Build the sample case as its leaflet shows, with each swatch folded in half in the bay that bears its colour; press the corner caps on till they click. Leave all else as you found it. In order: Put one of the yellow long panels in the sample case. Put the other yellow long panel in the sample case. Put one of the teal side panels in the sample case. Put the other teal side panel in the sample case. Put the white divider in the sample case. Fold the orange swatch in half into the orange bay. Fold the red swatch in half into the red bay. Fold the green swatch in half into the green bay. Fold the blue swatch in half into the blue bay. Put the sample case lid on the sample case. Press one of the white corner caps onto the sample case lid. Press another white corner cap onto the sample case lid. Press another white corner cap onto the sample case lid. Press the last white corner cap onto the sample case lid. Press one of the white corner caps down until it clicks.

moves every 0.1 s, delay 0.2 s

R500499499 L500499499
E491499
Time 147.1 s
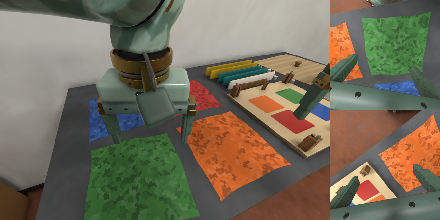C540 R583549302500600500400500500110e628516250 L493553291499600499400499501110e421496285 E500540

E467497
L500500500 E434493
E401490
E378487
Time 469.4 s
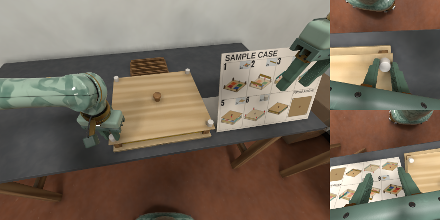C552 R572554309501600499403501476052e624505260 L455610305500600499401500511024e386544287 E500552

hold
hold
hold
hold
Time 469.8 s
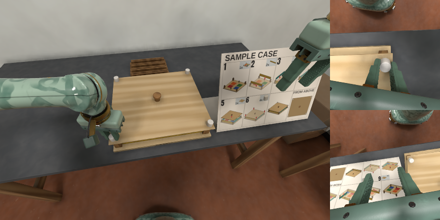C552 R572554310501600499403501476052e624505260 L455610305500600499401500511020e386544287 E500552

hold
L500498500
L500496500
L500493500500499500500
L500490499
L500489499
L500489500
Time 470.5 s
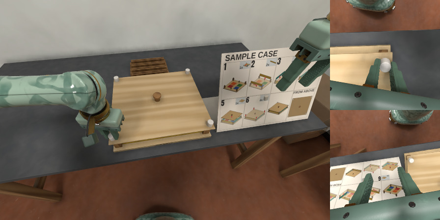C552 R572554309501600499403501476052e624505260 L455608305500600499401500511020e386543287 E500552

L500489500
L500491499
L500493499
L500495500
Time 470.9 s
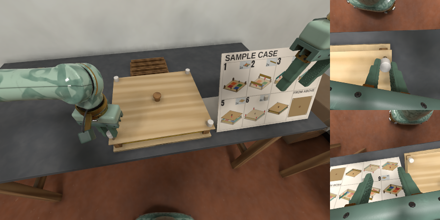C552 R572554310501600499403501476052e624505260 L455603305500600499401500510020e386540287 E500552

L500497500
hold
hold
L500501500
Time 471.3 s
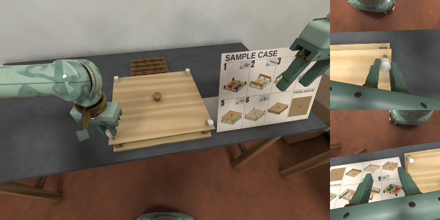C552 R572554310501600499403501476052e624505260 L455601305500600499401500510020e386538287 E500552

L500502500
L501504499
L501506499
L500507500501500500500
L500507500
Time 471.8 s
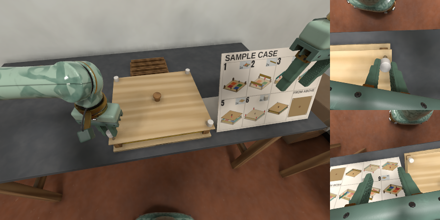C552 R572554310501600499403501476052e624505260 L456603305500600499401500511020e386539287 E500552

L500507500
L500507499
L500506500
L500506500
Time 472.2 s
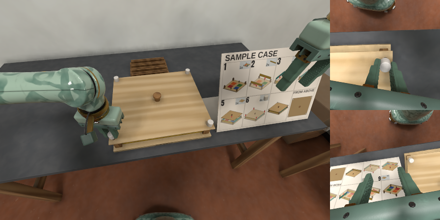C552 R572554310501600499403501476052e624505260 L456606305500600499401500511020e386541287 E500552

L500506499
L500506499
L500505500
L500503500
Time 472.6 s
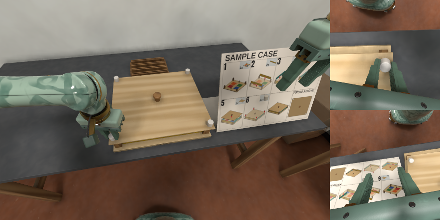C552 R572554310501600499403501476052e624505260 L456609305500600499401500511020e386543287 E500552

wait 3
L500502500
L500504500
L500505500
L500506500
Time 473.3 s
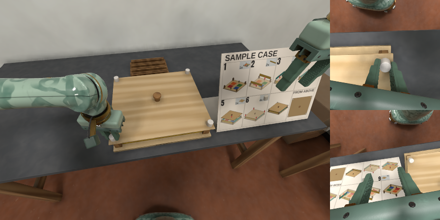C552 R572554310501600499403501476052e624505260 L455610305500600499401500511020e386544287 E500552

L500507500
L500508500
L500509500
L500510500
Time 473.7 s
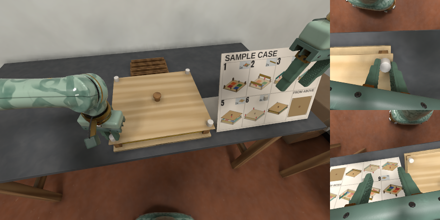C552 R572554310501600499403501476052e624505261 L455610305499600499401500511020e386544287 E500552

L500512500
L500513500
hold
hold
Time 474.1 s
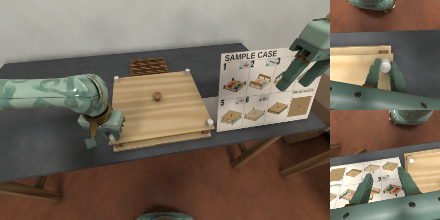C552 R572554310501600499403501476052e624505261 L455610306500600500401500511021e386544288 E500552

hold
hold
L500508499
L500506499
L500504499
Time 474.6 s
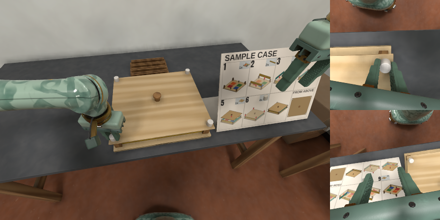C552 R572554310501600499403501476052e624505261 L455611306500600500401500511020e386545287 E500552

L500501499
L500499500
L500497500
hold
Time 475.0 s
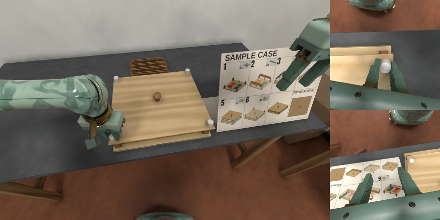C552 R572554309501600499403501476052e624505260 L455611305500600500401500510020e386544287 E500552

hold
L500498500
L500499500500501500522
hold
L500500499
hold
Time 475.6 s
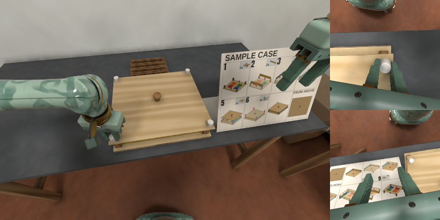C552 R572554309501600499403501476052e624505260 L455611305500600499401500511022e386544287 E500552

hold
hold
L500493500
L500485500500499500503
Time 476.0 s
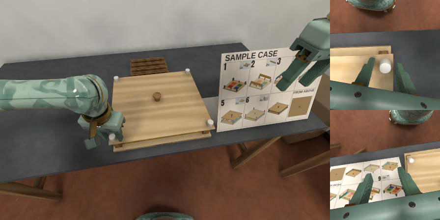C552 R572554309501600499403501476052e624505260 L456611305500600499401500511042e386544287 E500552

L500476499
L498471498499500500509
L491469497499499500500
L484471495499498500508
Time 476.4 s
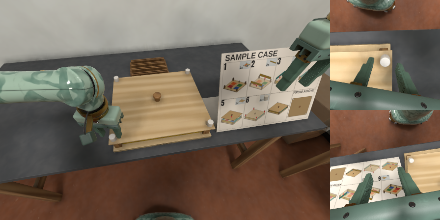C552 R572554309501600499403501476052e624505260 L455603305500600499401500510053e386540287 E500552

L478474493500498500500
L474477492500497500509
L472479492500497500500
L472480492500497500507
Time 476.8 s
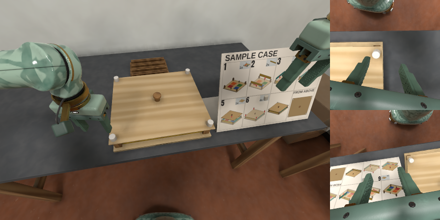C552 R572554310501600499403501476052e624505260 L448591303500600499400500508070e380533281 E500552

L474481492499497501500
L478483493499498501503
L483487495500498500500
L488491497
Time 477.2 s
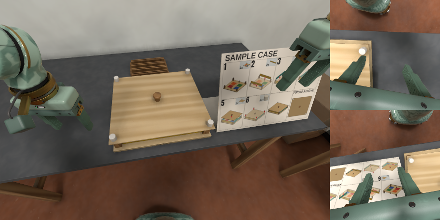C552 R572554310501600499403501476052e624505260 L437583300500600499400500503080e372529270 E500552

L493496498
hold
hold
hold
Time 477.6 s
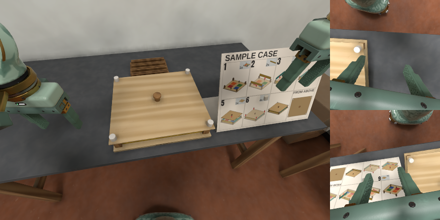C552 R572554310501600499403501476052e624505260 L432580299501600499400501502080e369529264 E500552

R495504500500503500500
R489509501500507500497
R483514502500510500500
R478518503501513500497
R475521503501515500500
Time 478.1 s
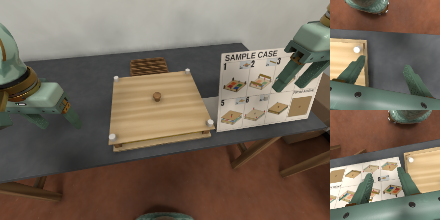C552 R570556310501600499402501481049e623505262 L432580299500600499400500502080e369529264 E500552

R473522503501516501500
R473522503500517501500
R474522503500517501496
R476524505501516501500
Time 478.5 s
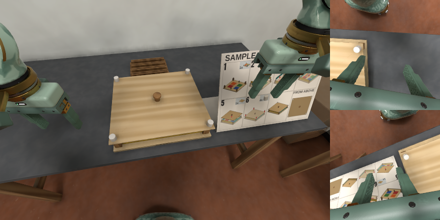C552 R559565311501600500400501502046e618503269 L432580299500600499400500502080e369528264 E500552

R477525506501516501500
R481527507501516500500
R483530509500516500500
R485531510500515501500
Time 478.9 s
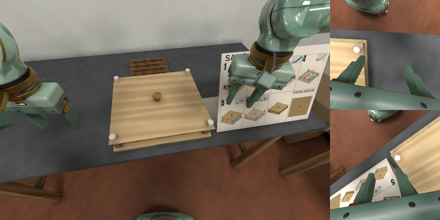C552 R549575313500600500403500526042e610503278 L432580299500600499400500502080e369528264 E500552

R487530510501515501500
R491528508501512500500
R494526505501507500500
R497521502
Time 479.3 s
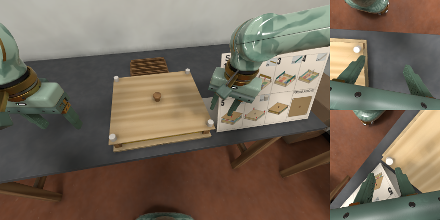C552 R542588317500600500412500547042e602506287 L432580299500600499400500502080e369528264 E500552

R499515500
R500508500
hold
hold
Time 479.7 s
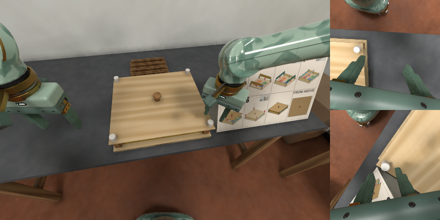C552 R541598319500600500415500553042e599511291 L432580299500600499400500502080e369528264 E500552

hold
R501502499500501500500
R501505499
R500508500
R500511500500500501497
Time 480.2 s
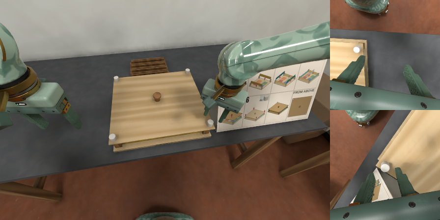C552 R541599319500600500415500553042e599511291 L432580299500600499400500502080e369529264 E500552

R500513500
R500513500
R500512500
R500510500500501500497e500511503
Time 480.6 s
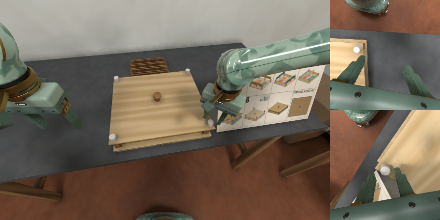C552 R541603319499600500415499553039e599514292 L432580299500600499400500502080e369529264 E500552

R501508499
R501505499500500500500
R500503499
hold
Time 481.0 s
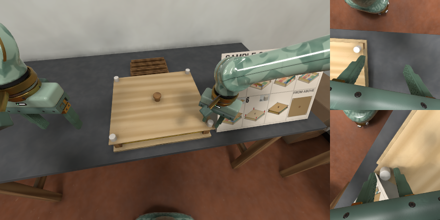C552 R541608319499600500416500554036e599518294 L432580299500600499400500502080e369529264 E500552

hold
R500499500
R500499500500500500464
hold
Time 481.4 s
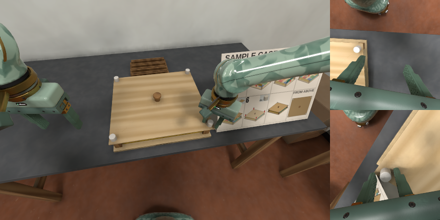C552 R541609319500600500416500554036e599519294 L432580299500600499400500502080e369529264 E500552

hold
hold
hold
hold
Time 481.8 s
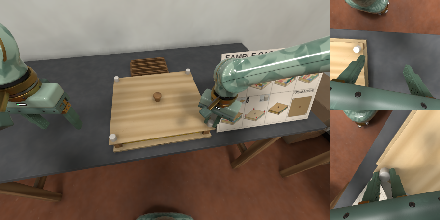C552 R541609319500600500416500554021e599519294 L432580299500600499400500502080e369529264 E500552

R501499499
hold
R501498499
hold
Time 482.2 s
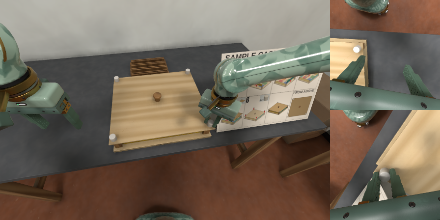C552 R541609319499600500416500554021e599519294 L432580299500600499400500502080e369529264 E500552

R501497499
R501496499
hold
hold
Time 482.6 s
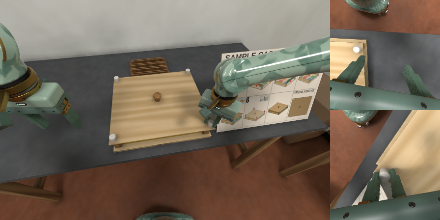C552 R541609319499600500416500554021e599519294 L432580299500600499400500502080e369529264 E500552

hold
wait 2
R501498499
R501499499500500500519
hold
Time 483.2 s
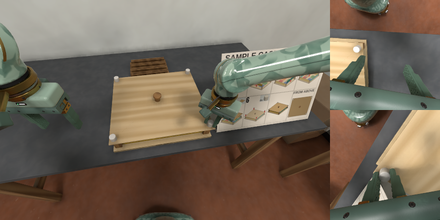C552 R541609319499600500416500554021e599519294 L432580299500600499400500502080e369529263 E500552

hold
hold
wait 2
R500493500
R499485500501500500503
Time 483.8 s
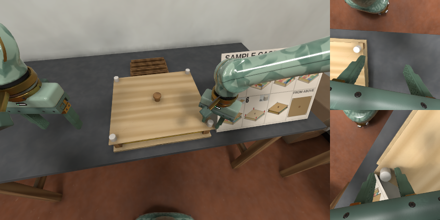C552 R541609319499600500416500554040e599519294 L432580299500600499400500502080e369529264 E500552

R499477500 L500499499
R501471499500499499506
R504468497500496499500
R507467495500494500507
